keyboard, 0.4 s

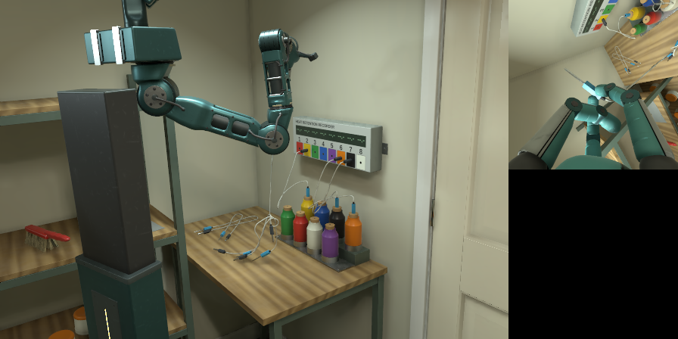R 83 56 1449, -7 60 79, -65 57 -49, 19, tips 0 29 106, 11 6 152, -10 6 152. Base. Camera 755, -1 25 97, 100 5 0

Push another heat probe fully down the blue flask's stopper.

> d40 f47 s32 i5 e11 j16 x4
